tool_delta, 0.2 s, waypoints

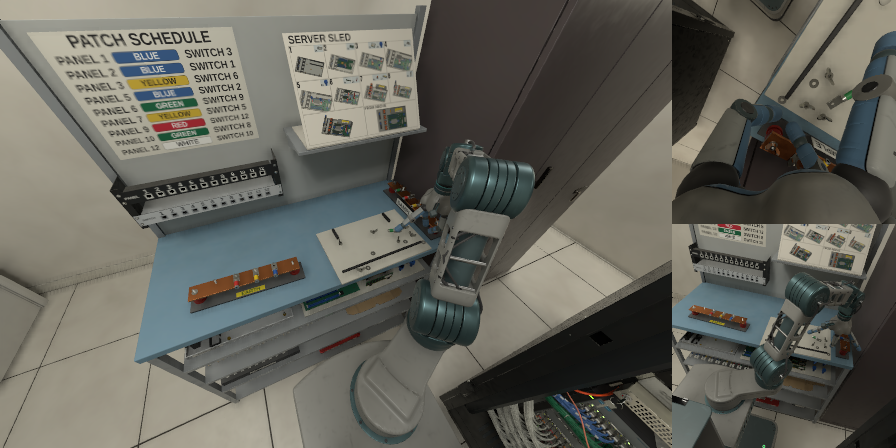R 336 575 573, 0 100 0, -23 0 97, 14, tips 0 -16 157, 124 0 138, 0 17 157, -124 0 138. Base. Camera 675, 0 70 71, 100 0 0

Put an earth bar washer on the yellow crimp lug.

R497501525500500512501t500500500i499500500m500500501r500500499 B500500500
